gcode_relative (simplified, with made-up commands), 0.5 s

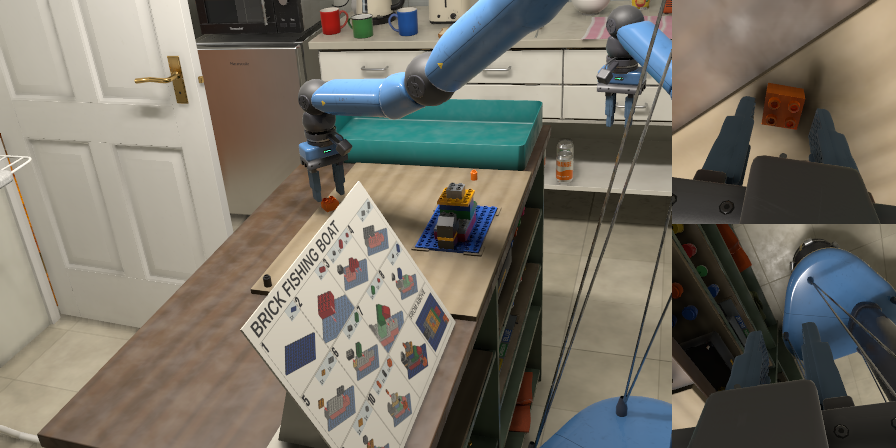R 279 -297 972, 0 0 -100, -96 -27 0, 30. L 661 265 913, 0 0 -100, -31 -95 0, 46. Base. Camera -580 1247 1657, 69 -55 -46, -67 -74 -11

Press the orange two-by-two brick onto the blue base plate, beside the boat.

T2 G91 G1 X0.2 Y1.1 Z-14.9
